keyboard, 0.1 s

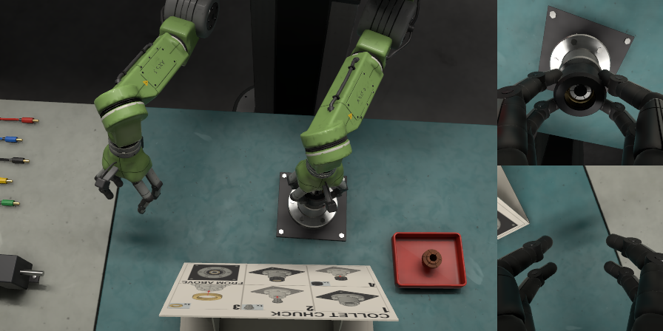R -286 1150 396, -12 94 -32, -91 3 42, 60, tips 19 -38 146, 18 38 147, -18 38 146, -18 -38 147. L 107 1199 419, 0 100 0, -98 0 -20, 38, tips 19 27 145, 18 -27 146, -18 -27 146, -18 27 146. Base. Camera 2175, -3 93 37, 100 3 0

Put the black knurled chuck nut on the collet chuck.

L> f1 e9 x15
